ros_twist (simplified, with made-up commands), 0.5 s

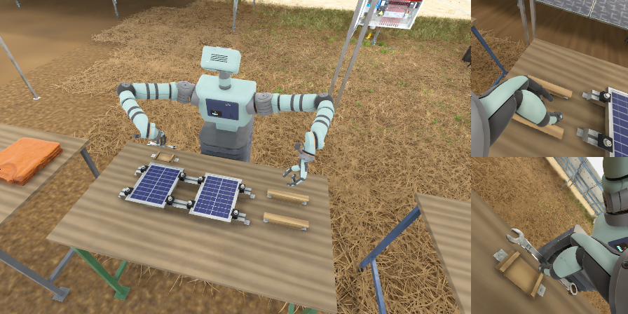R 354 -283 100, 0 -1 -100, -100 0 0, 8, tips 14 29 104, 18 50 105, 4 50 104. L 521 399 191, 13 -72 -68, -67 -57 47, 15, tips 13 -20 104, 13 -59 105, 5 -37 62. Base. Camera 1222 306 966, -70 -14 -70, -22 98 3

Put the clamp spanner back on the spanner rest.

right_twist: {linear: {x: 0.002, y: 0.002, z: -0.067}, angular: {x: -0.06, y: 0.00, z: 0.02}}
right_gripper: {position: 0.000}
right_thumb: {thumb_x: 0.000, thumb_y: 0.000, thumb_z: 0.000}
right_index: {index_x: 0.000, index_y: 0.000, index_z: 0.000}
right_middle: {middle_x: 0.000, middle_y: 0.000, middle_z: 0.000}
left_twist: {linear: {x: 0.000, y: -0.001, z: 0.001}, angular: {x: 0.00, y: 0.00, z: 0.00}}
left_gripper: {position: 0.015}
left_thumb: {thumb_x: 0.000, thumb_y: 0.000, thumb_z: 0.000}
left_index: {index_x: 0.000, index_y: 0.000, index_z: 0.000}
left_middle: {middle_x: 0.000, middle_y: 0.000, middle_z: 0.000}
cmd_vel: {linear: {x: 0.000, y: 0.000}, angular: {z: 0.000}}
